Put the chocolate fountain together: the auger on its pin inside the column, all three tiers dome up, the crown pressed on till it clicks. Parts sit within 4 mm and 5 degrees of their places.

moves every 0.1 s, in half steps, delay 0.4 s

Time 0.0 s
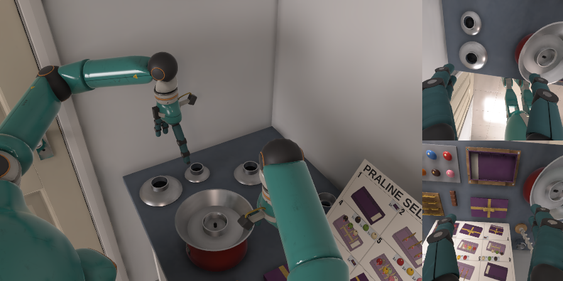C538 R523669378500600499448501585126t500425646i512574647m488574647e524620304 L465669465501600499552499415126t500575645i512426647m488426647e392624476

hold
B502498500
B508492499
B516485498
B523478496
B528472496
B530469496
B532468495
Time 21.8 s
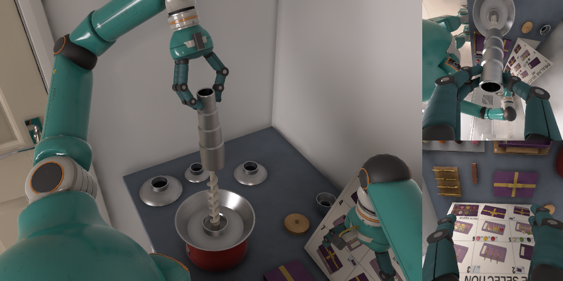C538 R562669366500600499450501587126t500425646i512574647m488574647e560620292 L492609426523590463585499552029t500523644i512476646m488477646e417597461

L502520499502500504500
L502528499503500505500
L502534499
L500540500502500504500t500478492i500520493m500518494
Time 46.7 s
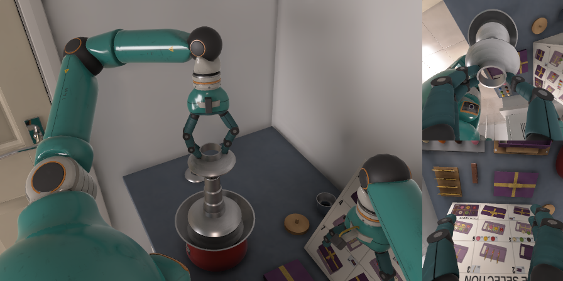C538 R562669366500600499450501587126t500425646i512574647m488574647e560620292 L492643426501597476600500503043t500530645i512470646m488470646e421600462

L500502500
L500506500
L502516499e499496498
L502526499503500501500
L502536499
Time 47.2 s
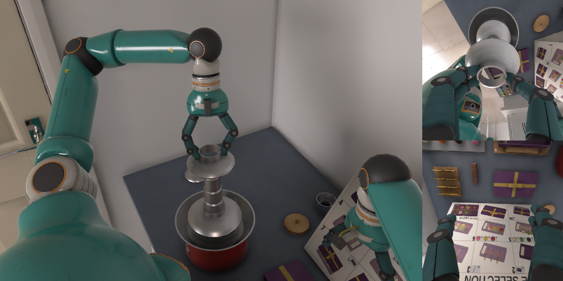C538 R562669366500600499450501587126t500425646i512574647m488574647e560620292 L492643425501597475600500502043t500530645i512470646m488470646e421600462

L500546500504500503500
L500548500
L500550500503500501500
L500550500
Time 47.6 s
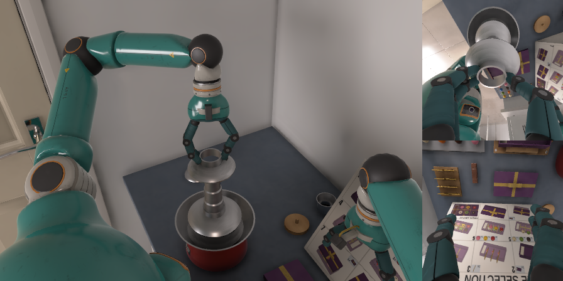C538 R562669365500600499450501587126t500425646i512574647m488574647e560620292 L492648425500597476600500502043t500530645i512470646m488470646e421600462

L500550500
L500546500
L500544500
L500540500
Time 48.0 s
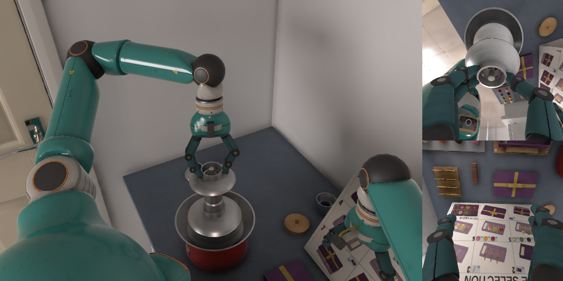C538 R562669366500600499450501587126t500425646i512574647m488574647e560620292 L492659425499598478600501502043t500530645i512470646m488470646e422603463

L500536500
L500532500
L500528500
L500522500e504500500
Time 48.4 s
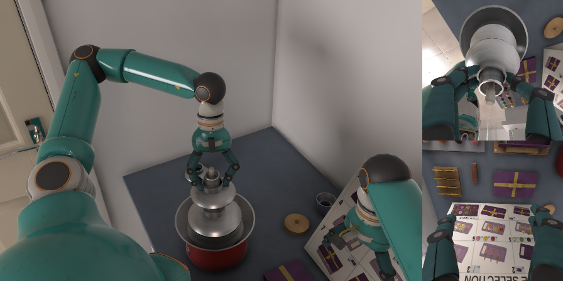C538 R562669366500600499450501587126t500425646i512574647m488574647e560620292 L492669425499598478600501502043t500530645i512470646m488470646e423607464

L500514500
L500506500
L500502500
hold
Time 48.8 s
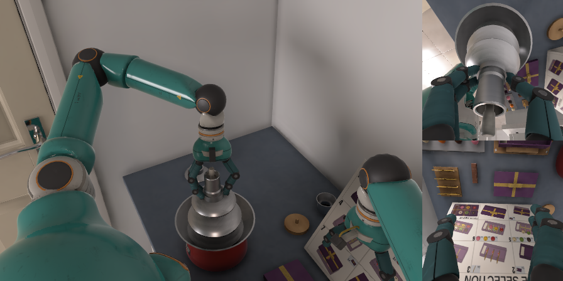C538 R562669366500600499450501587126t500425646i512574647m488574647e560620292 L492676425499598478600501502043t500530645i512470646m488470646e423608465

hold
Lt500490498i500508499m500508499
Lt500501500i500501500m500501500
Lt500502500i500499500m500499500
Lt500502500i500497500m500497500
Lt500503500i500496500m500496500
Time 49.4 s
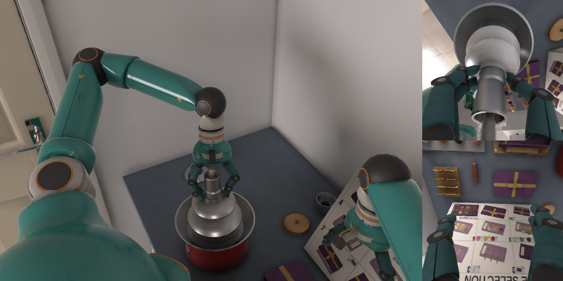C538 R562669366500600499450501587126t500425646i512574647m488574647e560620292 L492676425499598478600501502046t500532645i512469646m488469647e423608465

L500502500t500507500i500493500m500493500
Li500493500
Li500496500m500496500
Li500499500
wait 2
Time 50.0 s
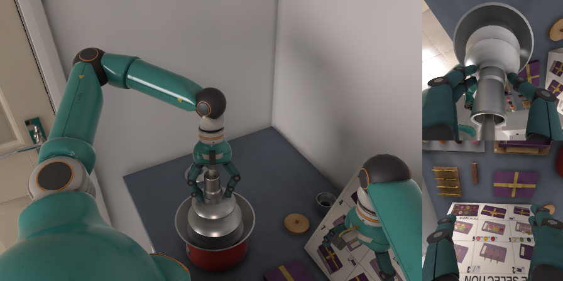C538 R562669366500600499450501587126t500425646i512574647m488574647e560620292 L492677425499598478600501502058t500538645i512463646m488463647e423608465

hold
L500490500
L500478500
L500460500
L499442503
L499426503497500499500
L499420503
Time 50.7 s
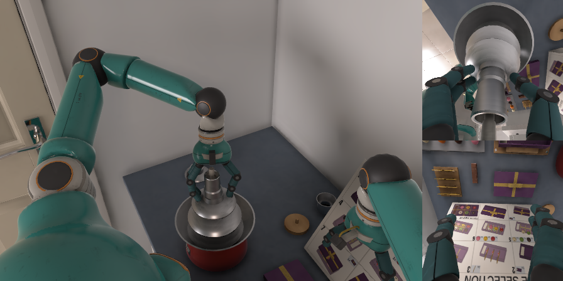C538 R562669366500600499450501587126t500425646i512574647m488574647e560620292 L492675425500598478600501502061t500539645i512461646m488462647e423607465

L498422505
L497430508497500499500
L495456521497504499500
L490486538498508501500e487496497
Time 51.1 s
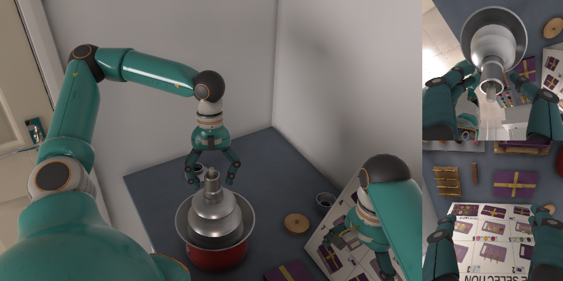C538 R562669366500600499450501587126t500425646i512574647m488574647e560620292 L492662426500597477600500502061t500539645i512461646m488462647e421604463

L489522557500512500500
L486546570500514500500
L485560577500516500500
L484564580500516500500
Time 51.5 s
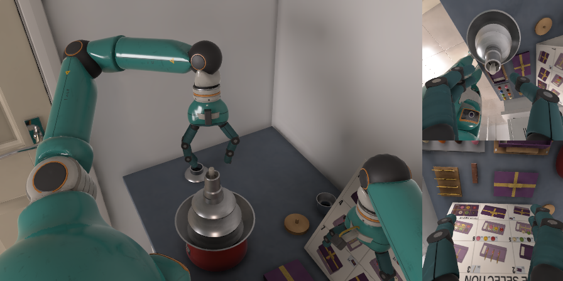C538 R562669365500600499450500587126t500425646i512574647m488574647e560620292 L491649429500597476600500500061t500539645i512461646m488462647e419602463

L483564578500516500500
L483564578502516499500
L484564580502516499500
L485562577502516499500
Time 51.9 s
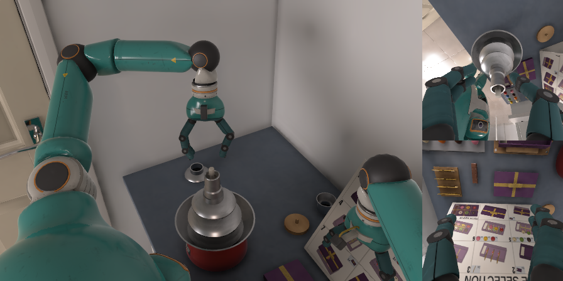C538 R562669366500600499450501587126t500425646i512574647m488574647e560620292 L488660445498597475599500489061t500539645i512461646m488462647e415607464

L485564577500516500500
L483564578500516500500e514518506
L485562577502516499500e518514504
L485562577502516499500e523522506
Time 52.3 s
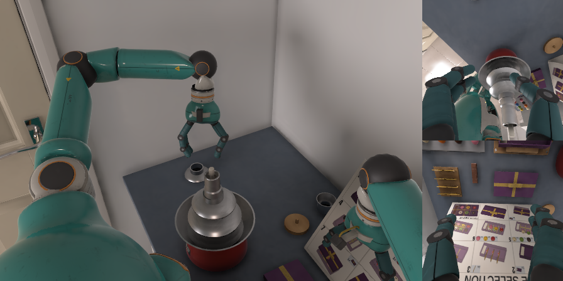C538 R562669366500600500450501587126t500425646i512574647m488574647e560620292 L485674462495597476597499478061t500539645i512461646m488462647e414612465

L485564577502516499500
L484564575502516499500
L486556570502516499500
L488548560500514500500
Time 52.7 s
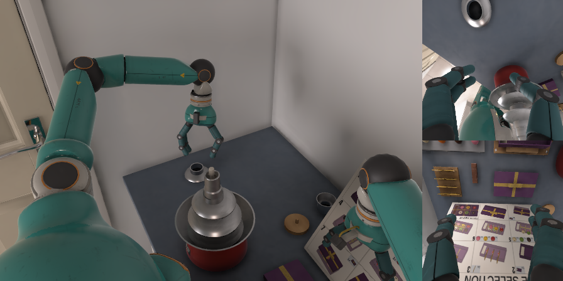C538 R562669366500600500450501587126t500425646i512574647m488574647e560620292 L482687479492597477594499466061t500539645i512461646m488462647e418616467

L492534542500508500500
L495520525502504499500
L496510511
L499504503
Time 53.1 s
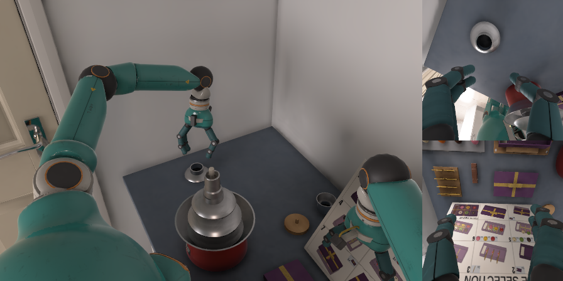C538 R562669366500600499450501587126t500425646i512574647m488574647e560620292 L478701495490597478589499455061t500539645i512461646m488462647e426624468

hold
hold
L500504500
L500512500
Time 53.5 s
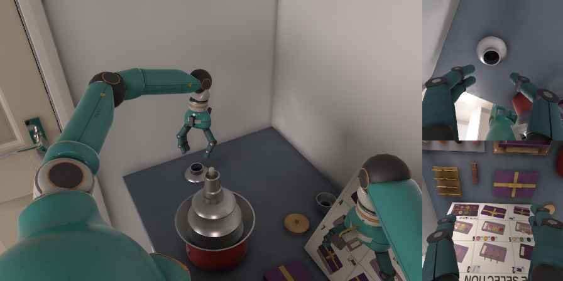C538 R562669366500600499450501587126t500425646i512574647m488574647e560620292 L477705500490597479588499452061t500539645i512461646m488462647e427626468

L500526500
L500536500
L498544501
L498548501
L497548499
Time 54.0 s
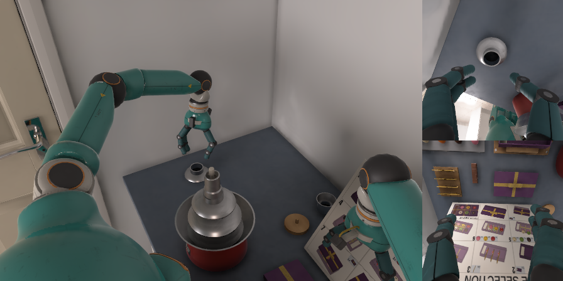C538 R562669366500600499450501587126t500425646i512574647m488574647e560620292 L478707500490597479588499452061t500539645i512461646m488462647e428627468

L498540501
L498528501
L500516500
L500508500
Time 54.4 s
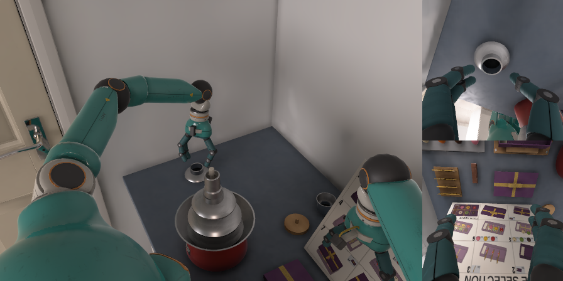C538 R562669366500600499450501587126t500425646i512574647m488574647e560620292 L477716500489597479588499452061t500539645i512461646m488462647e430633468

hold
hold
hold
Lt500492500i500508500m500508500
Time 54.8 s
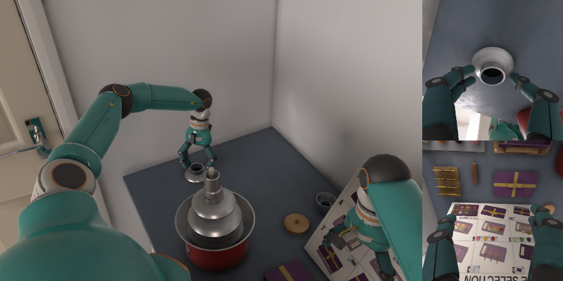C538 R562669366500600499450501587126t500425646i512574647m488574647e560620292 L477722500489597479588499452061t500539645i512461646m488462647e431635468

L500500500t500488500i500512500m500512500
Lt500488500i500512500m500512500
Lt500498500i500502500m500502500
Lt500490498i500508499m500508498
Lt500481494i500514496m500515496
Lt500474491i500520494m500520494
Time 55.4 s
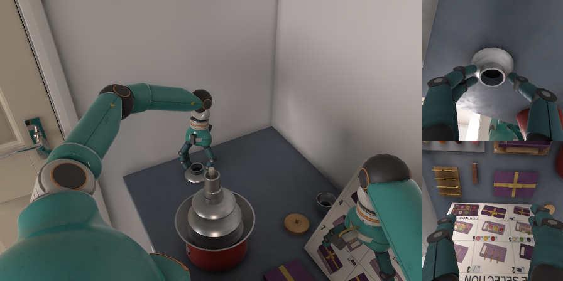C538 R562669366500600499450501587126t500425646i512574647m488574647e560620292 L477722501490597479588499452045t500531645i512469646m488469647e431635468

Lt500477491
Lt500477491i500520494m500520494
Lt500478492i500519495m500519494
Lt500479493i500518495
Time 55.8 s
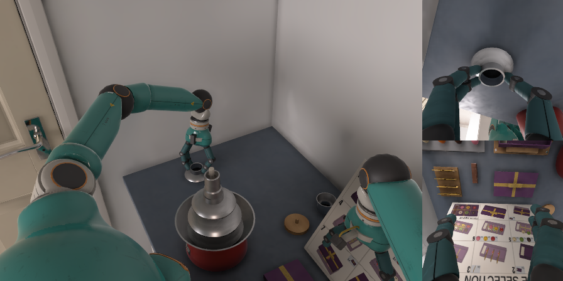C538 R562669366500600499450501587126t500425646i512574647m488574647e560620292 L477722501490597479588499452037t500527645i512473646m488473646e431635468

Lm500518495
hold
L500496500t500480493
L500488500
L501472497i500517495m500517495
L500452496
L502434490500498500500i500516496
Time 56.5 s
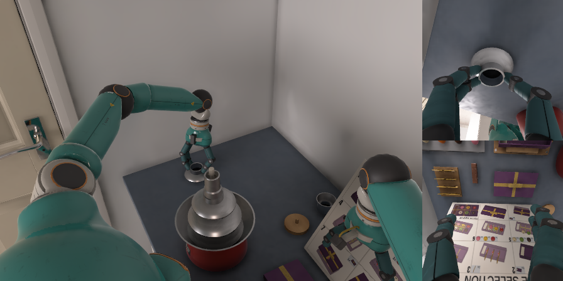C538 R562669366500600499450501587126t500425646i512574647m488574647e560620292 L477722500489597479588499452037t500526645i512473646m488473646e431635468

L505420479500496500500e477450498
L508414467500494500500
L511412454498490501500
L511410447498488501500
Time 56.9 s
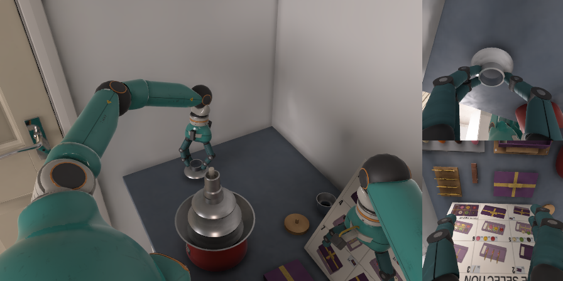C538 R562669366500600499450501587126t500425646i512574647m488574647e560620292 L477714500490597479588499452037t500526645i512473646m488473646e427629468

L511408445500490500500
L511408443500490500500
L513408442498488501500
L514410444498488501500
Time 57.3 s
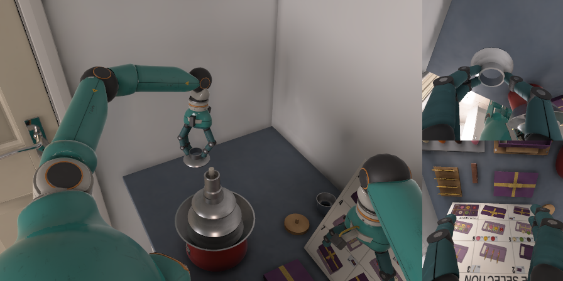C538 R562669366500600499450501587126t500425646i512574647m488574647e560620292 L479698493491597478590499457037t500526645i512473646m488473646e422621468

L512410445498488501500
L511410443498488501500e496470491
Re497494499 L511410443498490501500e500468491
L513410442498490501500
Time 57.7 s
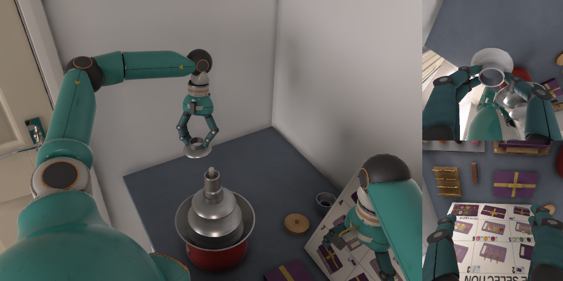C538 R562669366500600499450501587126t500425646i512574647m488574647e560620292 L481675479493597478594499466037t500526645i512473646m488473646e415612466

L514422439499488503500
L515430432500486500500
L517454422498484501500t500481494m500516496
L519476410498482501500
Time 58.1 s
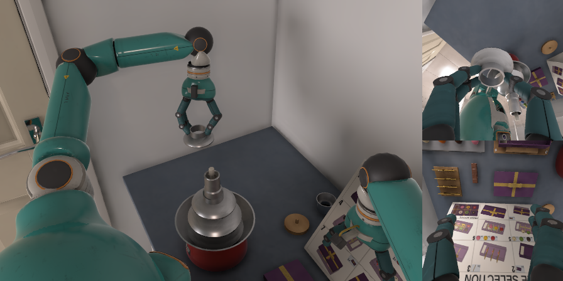C538 R562669366500600499450501587126t500425646i512574647m488574647e560619292 L484655466495597477596499474037t500526645i512473646m488473646e414606464

L521496404499480498500
L521506404499480498500
L519508412498482501500e520486495
L516506429498486501500e520486495
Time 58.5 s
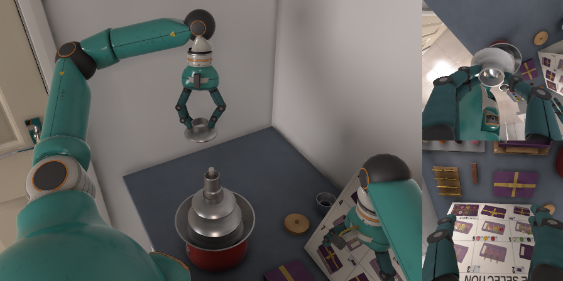C538 R562669366500600499450501587126t500425646i512574647m488574647e560619292 L487642450497597476599500485037t500526645i512473646m488473646e416602463

L509504455497490499500e512492496
L504500478
L500500491
L501502497
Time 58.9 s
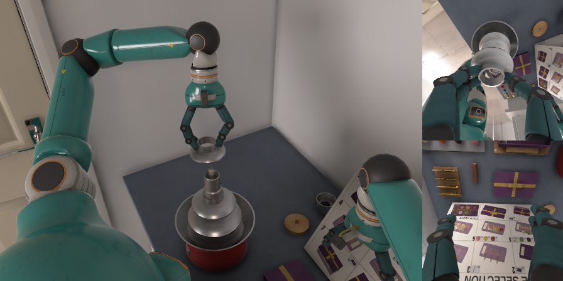C538 R562669366500600499450501587126t500425646i512574647m488574647e560620292 L491643430500597476600500499037t500527645i512473646m488473646e420600462

hold
hold
L501504502
L500510500
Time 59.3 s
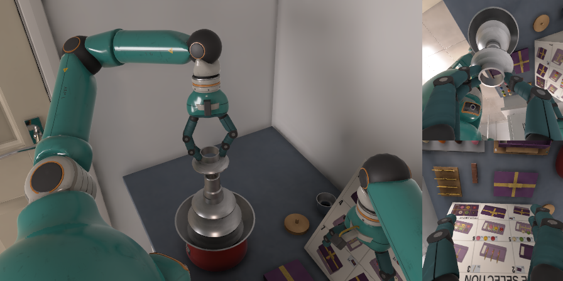C538 R562669366500600499450501587126t500425646i512574647m488574647e560619292 L492644425501597475600500502037t500527645i512473646m488473646e420599462

L500520500503500501500
L500528500
L502534499503500501500
L502536499503500501500
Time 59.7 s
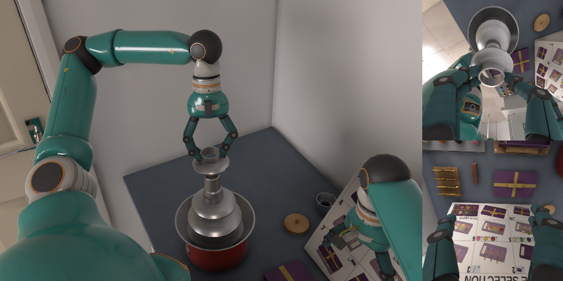C538 R562669366500600499450501587126t500425646i512574647m488574647e560619292 L492644426501597475600499502037t500527645i512473646m488473646e421599462

L500534500
L500530500
L500528500
L500528500
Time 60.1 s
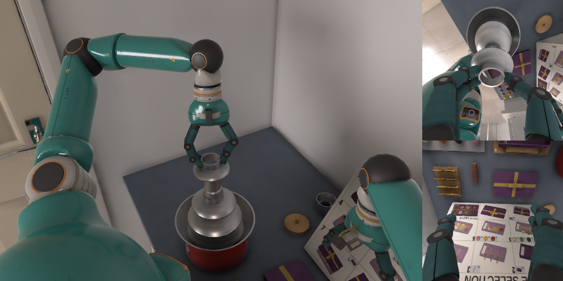C538 R562669366500600499450501587126t500425646i512574647m488574647e560619292 L492651425500597476600500502037t500527645i512473646m488473646e421601462

L500532500
L500534500
L500532500
L500526500
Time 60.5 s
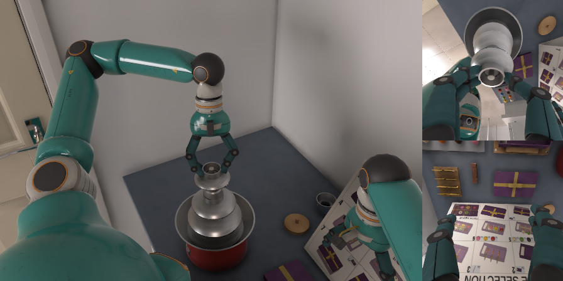C538 R562669366500600499450501587126t500425646i512574647m488574647e560619292 L492658425500597477600500502037t500527645i512473646m488473646e421603463

L500520500
L500512500
L500504500
L500502500
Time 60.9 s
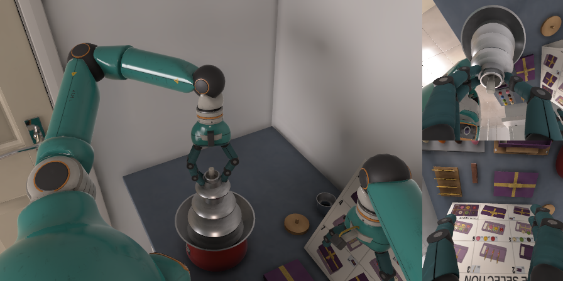C538 R562669366500600499450501587126t500425646i512574647m488574647e560619292 L493665425500597477600500502037t500527645i512473646m488473646e422605464

hold
hold
Lt500491497i500508498m500508498
Lt500500501i500501500m500501500
Lt500501500i500498500m500499500
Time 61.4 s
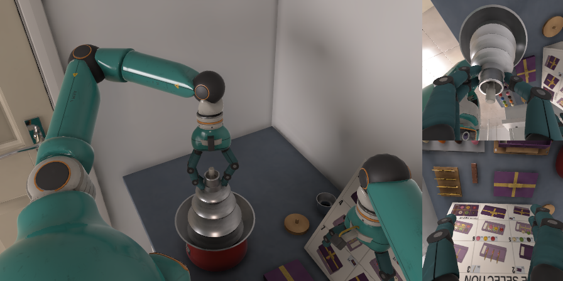C538 R562669366500600499450501587126t500425646i512574647m488574647e560619292 L492667425500597477600500502037t500527645i512473646m488473646e422606464

Lt500502500i500497500m500497500
L500502500t500503499i500496500m500496500
Lt500507500i500493500m500493500
hold
Li500497500m500496500
Li500499500
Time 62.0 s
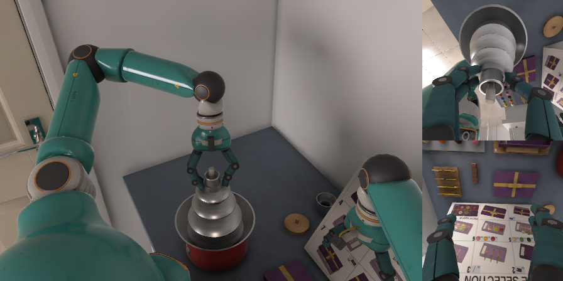C538 R562669366500600499450501587126t500425646i512574647m488574647e560619292 L492667425500597477600500502042t500529645i512470646m488471647e422606464

hold
Lt500501500
hold
hold
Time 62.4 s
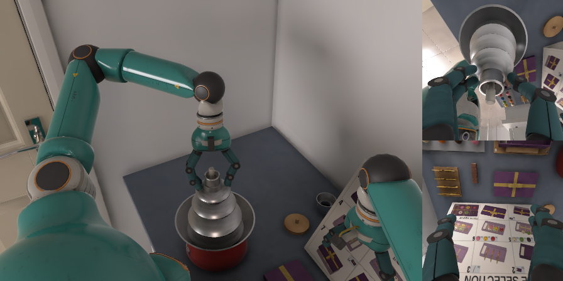C538 R562669366500600499450501587126t500425646i512574647m488574647e560619292 L492667425500597477600500502054t500536645i512465646m488465647e422606464

L500490500t500504500i500496500m500496500
L500478500
L500458500t500504500i500496500m500496500
L500440500e498480492
L504430500500498500500e502474490
L511428504500494500500
L522440509498488501500
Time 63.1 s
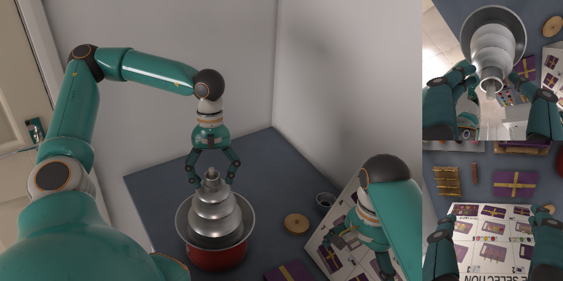C538 R562669366500600499450501587126t500425646i512574647m488574647e560619292 L492664425500597477600500502060t500539645i512462646m488462647e421604464

L534462514498480501500
L548480520497472499500
L557492525496466500500
L563500527496464500500
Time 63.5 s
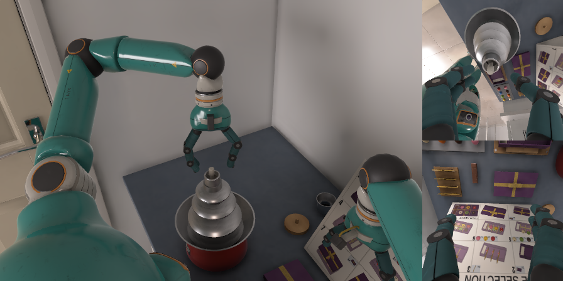C538 R562669365500600499450501587126t500425646i512574647m488574647e560619292 L494648426501597477600500505063t500541645i512461646m488461647e423600462

L565502528496464497500
L563502527496464497500e531496495
L563502527496462497500e532494493
L564502524497462495500
